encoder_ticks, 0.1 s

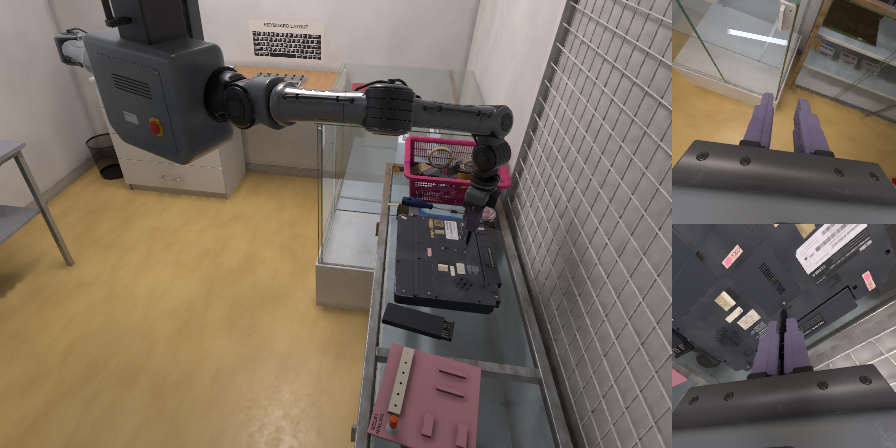R joints -4 100 -19 67 -73 18 163, 294 -757 1085, 0 0 -100, 100 -8 0, 9. L joints 60 83 -64 123 -43 9 -105, 478 259 1164, 43 -61 -67, -82 -57 0, 26. Torso joints 544. Base. Camera -663 -917 1758, 68 42 -60, 53 -84 2
2004,3189,1837,2807,1215,2254,3900,9,2733,2990,1324,3443,1561,2147,859,26,544,0,0,2048

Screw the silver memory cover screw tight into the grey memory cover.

2002,3188,1839,2807,1215,2254,3901,0,2733,2990,1324,3443,1561,2147,859,26,544,0,0,2048
